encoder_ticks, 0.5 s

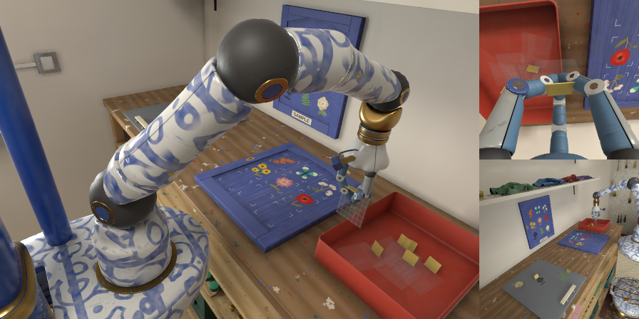R joints 57 37 54 91 -31 68 -52, 520 -164 154, 0 2 -100, 57 82 2, 0, tips 0 -8 144, 6 1 145, -6 4 145. Torso joints 494. Base. Camera -28 -465 593, 50 68 -53, 82 -57 3
2695,2474,2665,3082,1694,2823,1457,0,0,-8,144,6,1,145,-6,4,145,494,0,0,2048

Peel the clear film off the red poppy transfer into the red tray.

2736,2578,2629,2893,1647,2898,1305,16,0,9,134,-18,-10,127,18,-10,126,494,0,0,2048
